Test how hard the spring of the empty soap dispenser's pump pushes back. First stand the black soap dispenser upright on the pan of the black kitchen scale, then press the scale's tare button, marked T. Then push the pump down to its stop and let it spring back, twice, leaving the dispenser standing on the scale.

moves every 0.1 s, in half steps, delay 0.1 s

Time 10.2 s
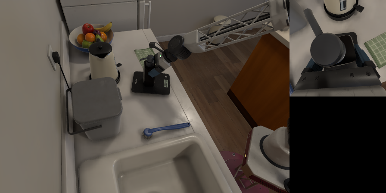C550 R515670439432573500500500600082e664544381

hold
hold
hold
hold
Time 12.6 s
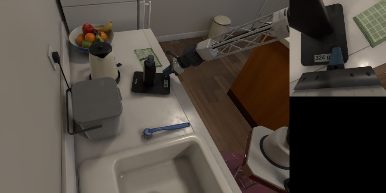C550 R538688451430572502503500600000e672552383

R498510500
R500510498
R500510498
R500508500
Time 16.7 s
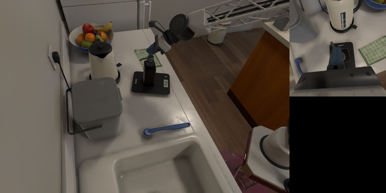C550 R511642439429571501501500600000e672536377

R500506500
R500512500
R500516500
R500518500
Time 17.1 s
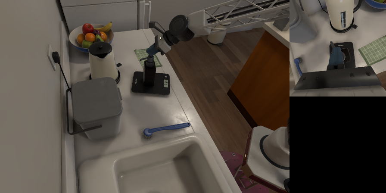C550 R511643439429571501501500600000e672536377

R500520500
R498524500
R498522500
R498522500
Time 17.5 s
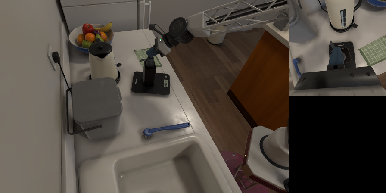C550 R511646439429570501501500600000e671537377

R498522500
hold
hold
R498526500500498498500
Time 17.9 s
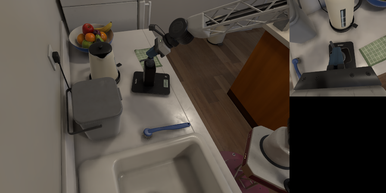C550 R511646439429570501501500600000e671537378

R498528500
hold
R498528498
hold
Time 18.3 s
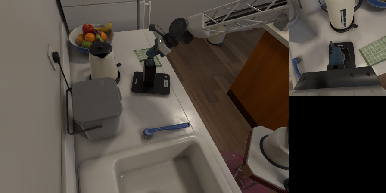C550 R511646439428570501500500600000e671537378

hold
R498520498
R498510498
R500500498
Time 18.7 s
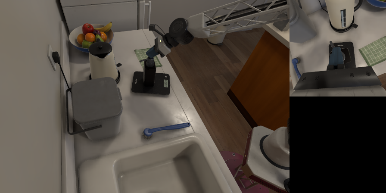C550 R511646439429570501500500600000e671537378

R500490498
R500488498
R500488500
R500490500
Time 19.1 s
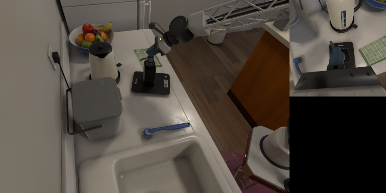C550 R511644439429571500500500600000e671537377

hold
R500502500
R500508500
R500516500
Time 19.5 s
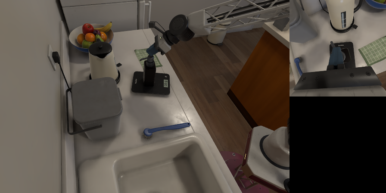C550 R511643439429571500500500600000e672536377

R498520500
R498524500
R498528500
R498528500
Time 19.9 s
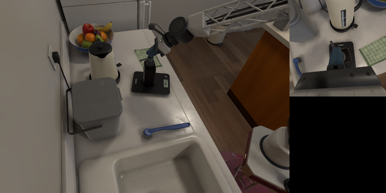C550 R511646439429571500500500600000e671537378

R498528500
hold
hold
hold
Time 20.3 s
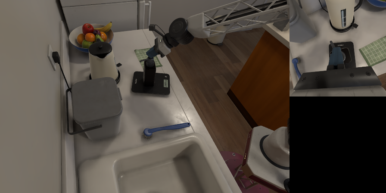C550 R511646439429570501500500600000e671537378

R498516498
R498500498
R498476498
R504454499500500500540
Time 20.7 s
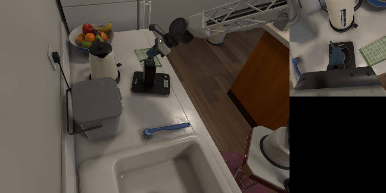C550 R511646439429570500501500600000e671537377

R524438500500500500540
R551430500500500500540
R571438499500500500540
R581450497500500500540
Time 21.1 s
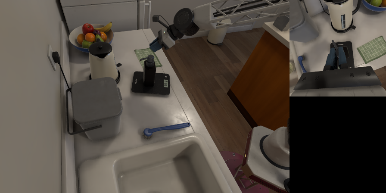C550 R517634439429570500500500600016e679533374

R574460496500500498540
R562470498500500498540
R546480499500500500535
R532484499
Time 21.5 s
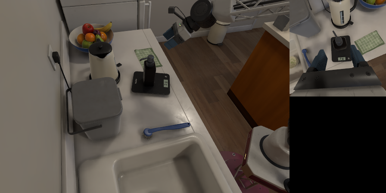C550 R532625439429571500501500600074e694530367

R516492499
hold
hold
hold
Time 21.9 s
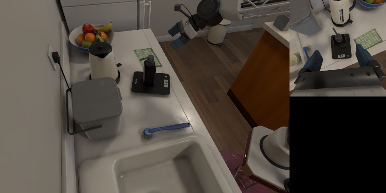C550 R536623438429570501501500600094e698530365

hold
hold
hold
hold
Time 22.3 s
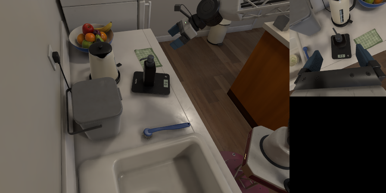C550 R536623438429570501501500600094e698530365

hold
hold
hold
hold
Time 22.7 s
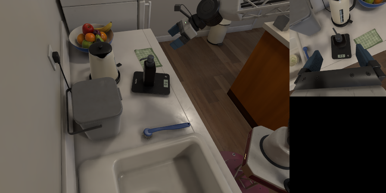C550 R536623438429570501501500600094e698530365

done
